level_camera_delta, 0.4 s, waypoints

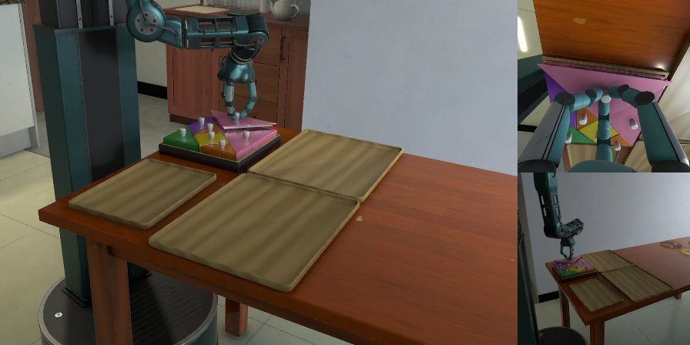R -47 452 1427, 0 100 0, 64 0 -77, 9, tips 0 -11 151, 14 8 152, -11 6 152. Base. Camera 530, 1 40 92, 100 -4 0

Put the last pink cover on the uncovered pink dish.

R501501499500500500491t500515491i478491487m521493487 B500500500
